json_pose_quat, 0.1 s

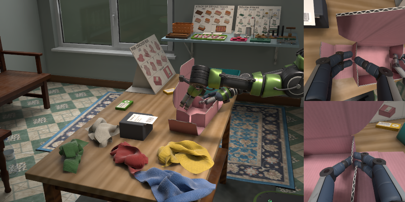R 524 -143 820, 88 -14 -46, -17 -99 -2, 0, tips 0 -9 145, 12 5 144, -12 4 145. L 576 81 891, 40 -33 -86, -33 -92 20, 3, tips 0 9 139, 12 -12 142, -12 -11 142. Base. Camera 409 1473 1466, 21 -91 -37, -98 -22 -2
{"right": {"position": [0.524, -0.143, 0.820], "rotation": [0.037, 0.850, -0.077, 0.519], "gripper": 0.000, "thumb": [0.000, -0.009, 0.145], "index": [0.012, 0.005, 0.144], "middle": [-0.012, 0.004, 0.145]}, "left": {"position": [0.576, 0.081, 0.891], "rotation": [0.139, 0.953, -0.141, 0.230], "gripper": 0.003, "thumb": [0.000, 0.009, 0.139], "index": [0.012, -0.012, 0.142], "middle": [-0.012, -0.011, 0.142]}, "base": [0.000, 0.000, 0.000]}

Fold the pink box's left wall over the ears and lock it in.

{"right": {"position": [0.524, -0.142, 0.809], "rotation": [0.045, 0.847, -0.071, 0.525], "thumb": [0.000, 0.021, 0.125], "index": [0.012, -0.020, 0.132], "middle": [-0.012, -0.016, 0.133]}, "left": {"position": [0.577, 0.139, 0.891], "rotation": [0.125, 0.968, -0.133, 0.172], "gripper": 0.036, "thumb": [0.000, 0.027, 0.146], "index": [0.012, -0.026, 0.147], "middle": [-0.012, -0.026, 0.147]}}
